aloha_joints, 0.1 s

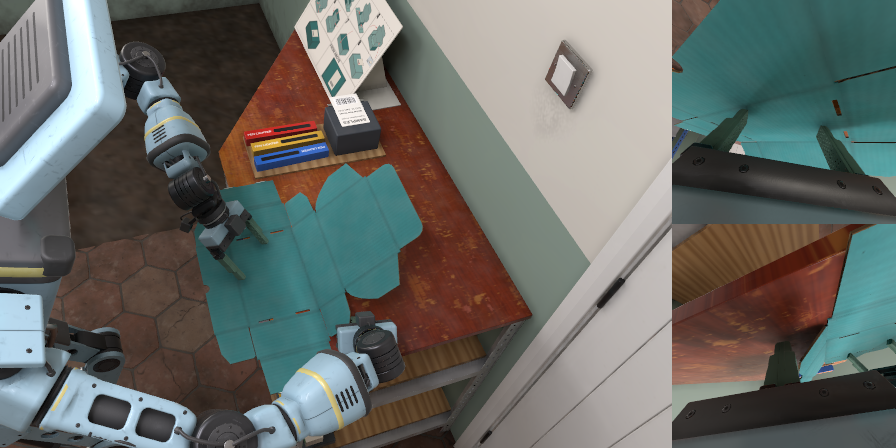R joints 84 30 -61 55 104 -67 -72, 642 -173 21, 10 69 -72, -99 16 2, 0. L joints 96 37 -102 118 32 -51 58, 473 48 18, 47 -43 -77, 67 74 0, 96. Torso joints 422. Base. Camera 337 -687 1120, 25 56 -79, 94 -32 8
[1.683, 0.650, -1.782, 2.060, 0.560, -0.896, 1.018, 0.88, 1.469, 0.518, -1.063, 0.955, 1.807, -1.163, -1.252, 0.00, 0.422, 0.000, 0.000, 0.000]

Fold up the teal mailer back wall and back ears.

[1.676, 0.646, -1.789, 2.030, 0.587, -0.873, 1.011, 0.88, 1.407, 0.631, -1.064, 1.199, 1.767, -1.091, -1.100, 0.00, 0.422, 0.000, 0.000, 0.000]
